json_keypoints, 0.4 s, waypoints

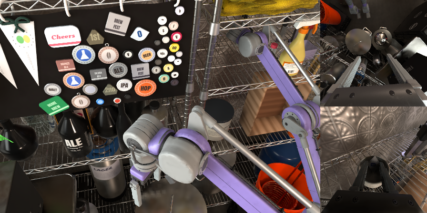R 546 -720 1272, 7 -87 -50, -100 -9 0, 33. L 482 177 1256, 0 0 -100, 0 100 0, 80. Camera 255 459 1945, 39 -59 -71, -83 -55 0
{"right": {"points": [537.2, -616.4, 1331.0, 572.3, -718.1, 1271.6, 519.9, -722.5, 1271.6]}, "left": {"points": [481.8, 176.7, 1375.9, 481.7, 226.7, 1255.9, 481.7, 126.7, 1255.9]}}

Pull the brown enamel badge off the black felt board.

{"right": {"points": [537.2, -616.3, 1331.1, 579.7, -717.3, 1271.7, 512.4, -723.1, 1271.7]}, "left": {"points": [481.7, 176.5, 1376.2, 481.7, 226.5, 1256.2, 481.7, 126.5, 1256.2]}}
